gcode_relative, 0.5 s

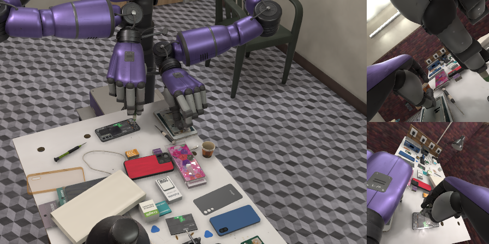R 628 -310 106, 5 -3 -100, 91 -42 6, 0, tips 28 69 217, 41 92 220, 11 92 219, -18 75 98, -39 73 89. L 764 -168 59, 62 -6 -78, -78 7 -62, 12, tips 29 -54 196, 30 -110 198, 11 -76 130, -17 -70 116, -37 -69 104. Camera 1810 -852 1126, -65 42 -64, 48 87 8

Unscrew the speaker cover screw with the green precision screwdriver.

T1 G91 G1 X0.4 Y0.1 Z-4.7
T2 G91 G1 X0.0 Y0.0 Z0.0 A0.0 B0.0 C0.0 S12.1
